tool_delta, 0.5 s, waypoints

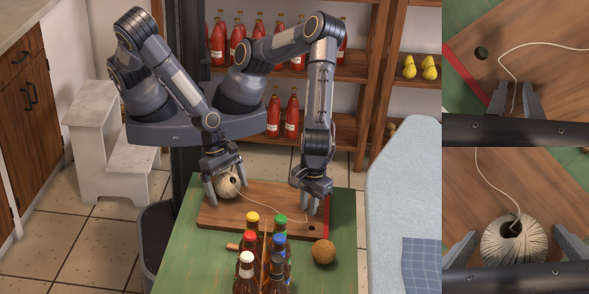R 20 1063 1298, 28 91 -29, -72 0 -69, 110. L 241 1072 1231, -1 100 0, -70 0 72, 21. Base. Camera 1884, 0 57 82, 100 0 0

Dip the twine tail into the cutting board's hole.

R500500500 L500500502500500500500 B500500500
